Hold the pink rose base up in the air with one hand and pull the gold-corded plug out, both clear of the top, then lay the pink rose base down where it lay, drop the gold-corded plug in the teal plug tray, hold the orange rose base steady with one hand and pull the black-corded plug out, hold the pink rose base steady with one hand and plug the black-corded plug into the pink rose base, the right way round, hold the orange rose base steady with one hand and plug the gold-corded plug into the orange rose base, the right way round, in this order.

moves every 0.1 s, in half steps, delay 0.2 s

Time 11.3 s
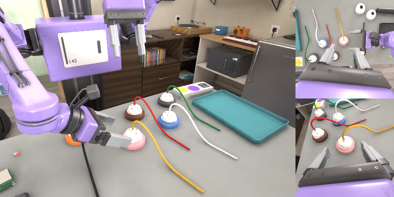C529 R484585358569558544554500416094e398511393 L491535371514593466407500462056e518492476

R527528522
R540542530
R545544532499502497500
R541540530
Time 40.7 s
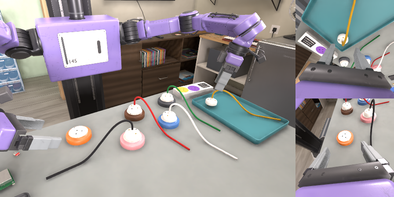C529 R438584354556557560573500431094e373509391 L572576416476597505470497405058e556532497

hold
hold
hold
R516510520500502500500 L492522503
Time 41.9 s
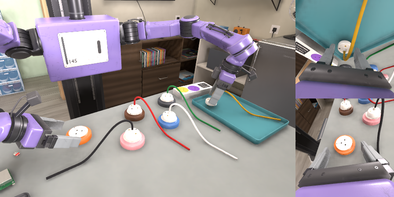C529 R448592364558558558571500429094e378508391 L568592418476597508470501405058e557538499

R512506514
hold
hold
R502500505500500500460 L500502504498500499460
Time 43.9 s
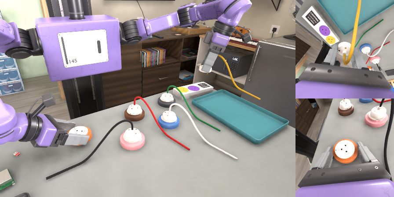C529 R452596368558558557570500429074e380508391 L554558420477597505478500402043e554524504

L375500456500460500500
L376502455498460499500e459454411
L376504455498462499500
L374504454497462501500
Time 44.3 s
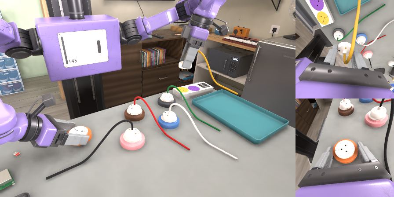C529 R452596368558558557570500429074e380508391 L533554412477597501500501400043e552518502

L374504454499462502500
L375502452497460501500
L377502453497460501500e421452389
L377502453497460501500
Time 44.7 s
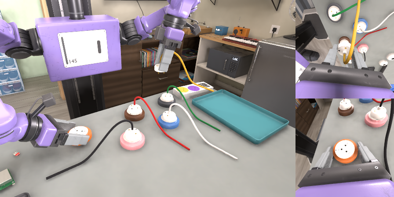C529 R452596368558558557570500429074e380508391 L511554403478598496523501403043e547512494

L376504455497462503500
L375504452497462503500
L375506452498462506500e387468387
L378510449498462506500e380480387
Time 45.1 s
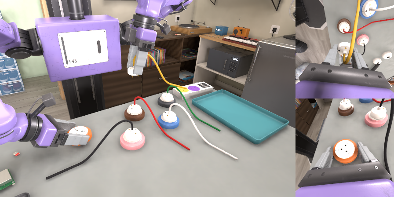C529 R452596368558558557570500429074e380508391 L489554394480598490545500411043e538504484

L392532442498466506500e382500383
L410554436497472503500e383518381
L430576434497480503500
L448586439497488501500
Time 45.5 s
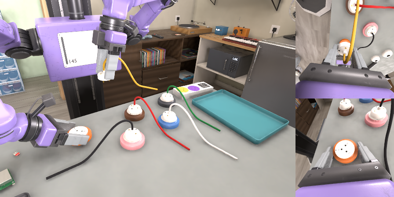C529 R452596368558558557570500429074e380508391 L468556385481597485563501423043e525499473

L461590449497494501500
L466590462
L469588472
L473582478
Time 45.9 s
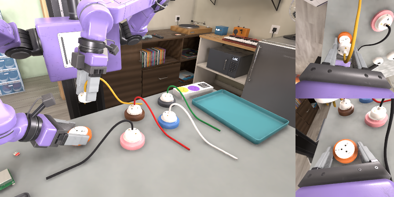C529 R452596368558558557570500429074e380508391 L457569373482597483570501429043e514503461

L479570483
L485556489e443564439
L493536497
hold
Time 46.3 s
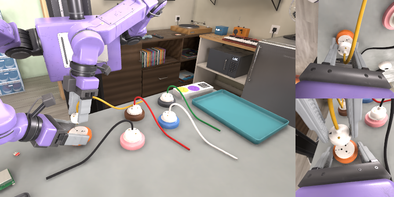C529 R452596368558558557570500429074e380508391 L452583368482597483570501429043e509508454

L501510507
hold
hold
hold
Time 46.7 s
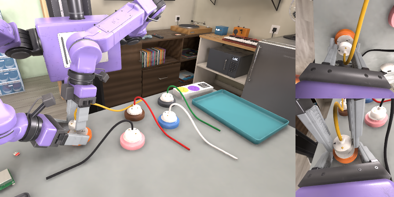C529 R452596368558558557570500429074e380508391 L450587366481597482571500429043e508511452

hold
hold
L500504511
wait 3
L506510511504498500500
L510512513506494500500
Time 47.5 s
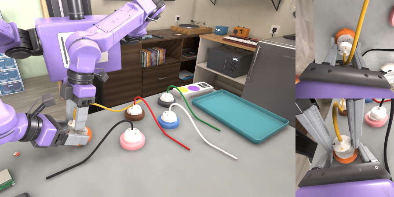C529 R452596368558558557570500429074e380508391 L450586366481597482571500429043e508511452

L508520512
L506526511502496501500
L504530512
L502530510
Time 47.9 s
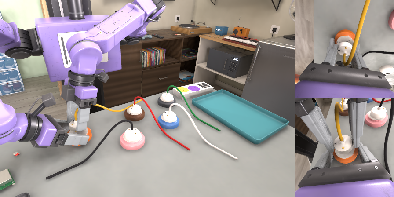C529 R452596368558558557570500429074e380508391 L451588366481597483573503431043e508511451

L503528508
L503530508
L503532508
L503536508
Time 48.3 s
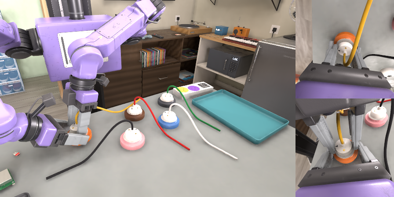C529 R452596368558558557570500429074e380508391 L451591367481597483573503432043e508512451

R504498506501500498500
hold
R504500506 L505520509
R504502506 L505512509
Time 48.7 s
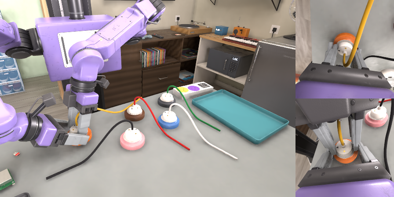C529 R452596368558558557570500429074e380508391 L450592367480596482573503432043e508513450

R504504506 L505508509
L505502509
hold
hold
hold
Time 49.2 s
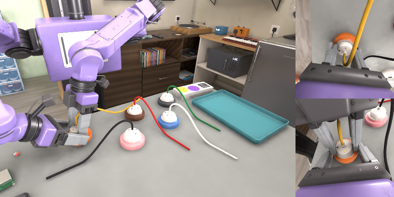C529 R452596368558558557570500429074e380509391 L451592367481597483573503432043e508513451

R502502505 L502504510
R502500505498500499520 L503506508
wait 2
R504498506500500500500
L504506510501502498512
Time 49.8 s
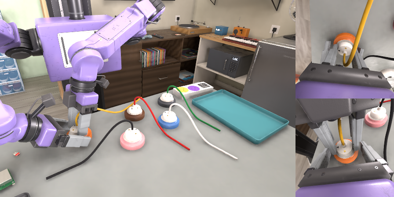C529 R452596368558558557570500429094e380508391 L451592366481597483573503432043e508513450

hold
hold
L502506510
L502504510
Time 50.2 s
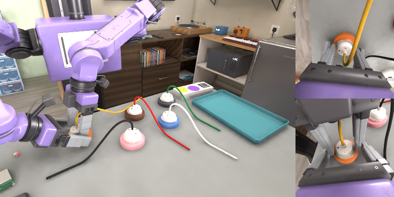C529 R452595368558558557570500429094e380508391 L451592366481597483573502432055e508513450

L505490513
R500498504 L511472515
R490490494 L516452520
R477480482 L517438522
R465468466 L518432525e476504490
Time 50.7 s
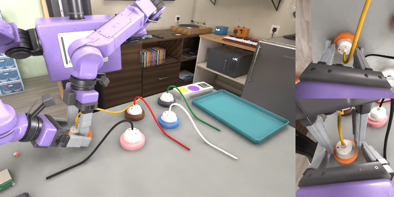C529 R452595368558558557570500429094e380508391 L451589367481597483573502431055e508512451

R453462457 L520428526
R448460452 L523424527
R448456454 L527418529
R449446457 L528418531
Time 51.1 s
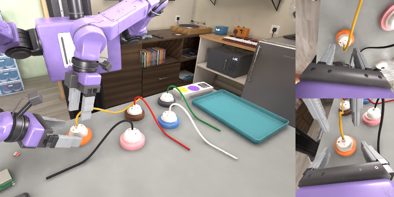C529 R446591362558558557570500429094e376508392 L454577369481597482573502432055e511507456

R448436459 L528424531
R450426464 L523442527
R455422468 L517462520
R465432479 L510484517
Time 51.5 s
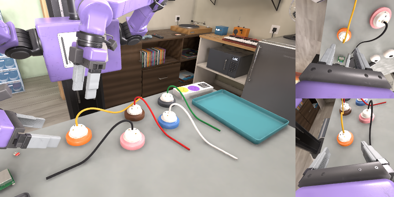C529 R436582353558558557570500429094e370508392 L458561372481597482573502432055e514501462

R477450488 L505498513503500499500
R488472497
hold
hold
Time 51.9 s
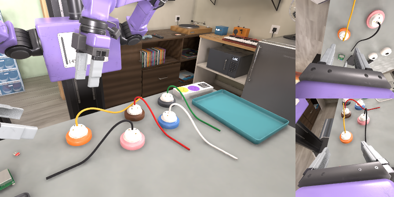C529 R429570347558558557570500429094e366506394 L460555373481597483573502432055e514499465

hold
hold
hold
hold
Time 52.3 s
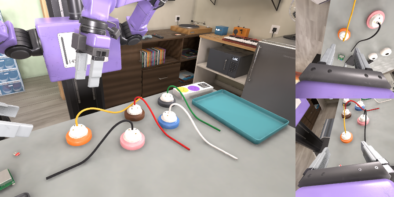C529 R428569346558558557570500429094e366506394 L460555373481597483573502432055e514499465

hold
hold
hold
hold
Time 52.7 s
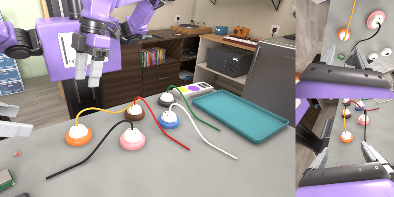C529 R428569346558558557570500429094e366506394 L460555373481597483573502432055e514499465

hold
hold
hold
hold
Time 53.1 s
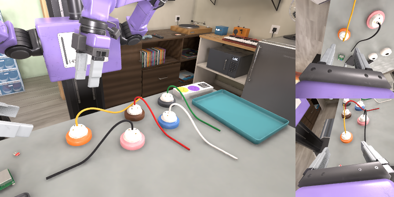C529 R428569346558558557570500429094e366506394 L460555373481597483573502432055e514499465

done
